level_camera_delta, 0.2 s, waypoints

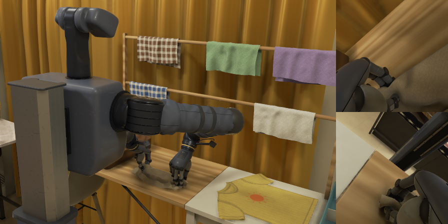R 83 667 1240, 0 100 0, -55 0 -83, 1, tips 16 43 121, 23 59 124, 6 59 123, -10 40 62, -21 39 55. L -88 668 1363, 1 100 1, -56 2 -83, 0, tips 16 -44 121, 23 -58 124, 6 -58 123, -10 -40 62, -21 -39 56. Base. Camera 680, 1 28 96, 100 -4 0

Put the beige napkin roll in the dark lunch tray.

R498502500500500500499t500505498i499496499m500496499r500500497l501500499 L502502500499501501500t501494498i500505499m500502499r500500497l500500499 B500500500
